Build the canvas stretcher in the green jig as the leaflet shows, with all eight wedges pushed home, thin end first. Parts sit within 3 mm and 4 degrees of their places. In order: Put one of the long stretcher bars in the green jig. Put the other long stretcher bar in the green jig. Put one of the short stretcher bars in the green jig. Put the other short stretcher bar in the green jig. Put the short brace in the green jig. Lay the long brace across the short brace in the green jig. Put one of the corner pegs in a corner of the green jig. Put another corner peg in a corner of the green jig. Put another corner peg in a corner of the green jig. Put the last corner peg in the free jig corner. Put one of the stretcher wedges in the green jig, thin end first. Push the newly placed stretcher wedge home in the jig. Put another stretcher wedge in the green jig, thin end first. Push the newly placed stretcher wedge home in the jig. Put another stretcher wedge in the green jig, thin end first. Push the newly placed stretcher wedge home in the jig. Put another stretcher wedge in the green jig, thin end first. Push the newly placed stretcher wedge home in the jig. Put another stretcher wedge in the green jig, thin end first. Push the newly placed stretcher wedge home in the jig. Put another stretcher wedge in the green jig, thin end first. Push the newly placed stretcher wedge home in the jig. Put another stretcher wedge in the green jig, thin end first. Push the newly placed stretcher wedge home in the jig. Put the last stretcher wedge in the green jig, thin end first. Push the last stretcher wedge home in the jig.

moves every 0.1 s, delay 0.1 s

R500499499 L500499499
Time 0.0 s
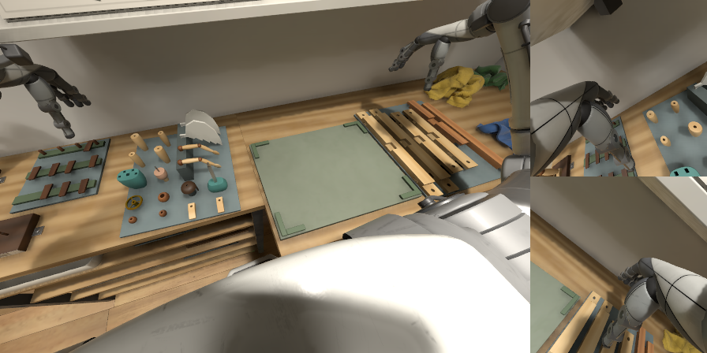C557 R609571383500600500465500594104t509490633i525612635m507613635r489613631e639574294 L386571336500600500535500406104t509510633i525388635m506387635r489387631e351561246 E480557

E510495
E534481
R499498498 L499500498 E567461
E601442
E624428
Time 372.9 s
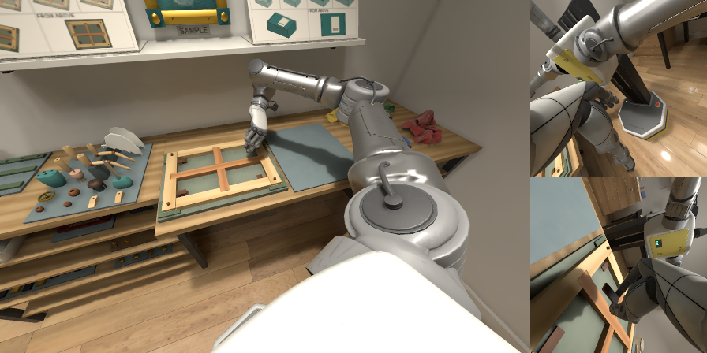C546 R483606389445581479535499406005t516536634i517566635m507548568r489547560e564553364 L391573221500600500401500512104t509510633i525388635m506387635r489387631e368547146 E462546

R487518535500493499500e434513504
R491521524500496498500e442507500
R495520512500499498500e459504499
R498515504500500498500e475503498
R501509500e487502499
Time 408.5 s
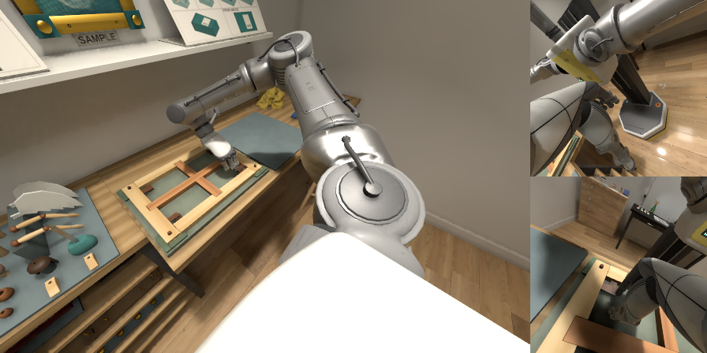C546 R468618375511598513570502429013t515530634i516571636m507547580r489543571e518531372 L395574198500600500400500491104t509510633i525388635m506387635r489387631e388547120 E450546

R502500502i500500499
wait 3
R502499500i500499500
hold
hold
R502500501i500500501
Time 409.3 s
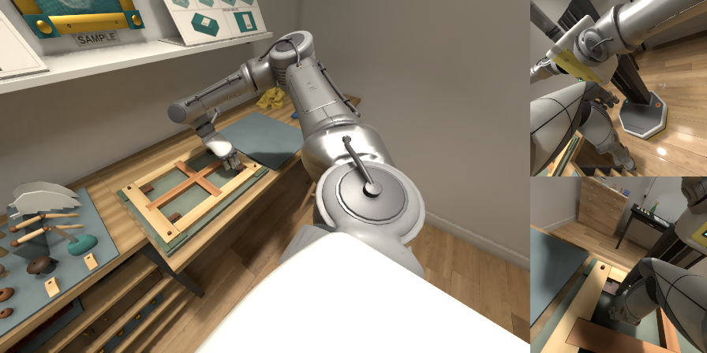C546 R469618375511598513570501429013t515530634i516571635m507547580r489543571e519531372 L395573198500600500400500491104t509510633i525388635m506387635r489387631e388547120 E450546

hold
hold
hold
Ri501499500
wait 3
Ri501499499
R502500500t500499500i501501499
R500499498t499496500i500505499
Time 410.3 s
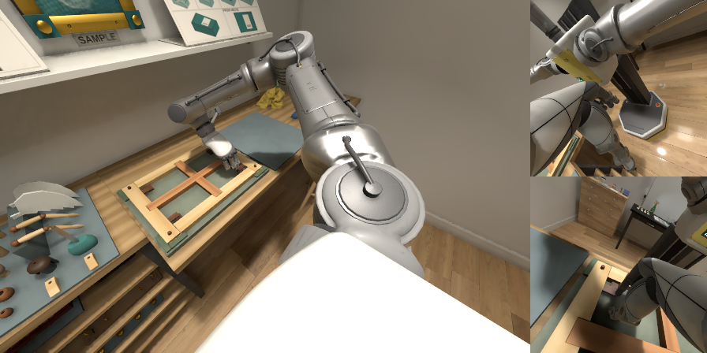C546 R469618376511598513570501429013t515530634i516571636m507547580r489543571e519531372 L395574198500600500400500491104t509510633i525388635m506387635r489387631e388547120 E450546

R498496496t499492500i501509500
R499487496t498490500i500512500e498492498
R504478496500502501500t498489500i499511501e505487498
R514471490498507502500t498490499i499509500e521483498
R525467482497511503500e536483498
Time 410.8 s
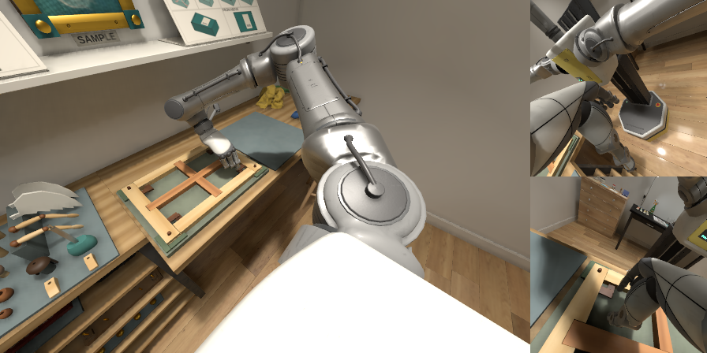C546 R469613374511598513570502428030t513519634i517584635m507547580r489543571e520528371 L395573198500600500400500491104t509510633i525388635m506387635r489387631e389547120 E450546

R536466475496516504500i500502500e551481495
R542467471495518505500e559483492
R541469471495518505500e561486488
R537472474496517504500e556490486
R531477478496515503500
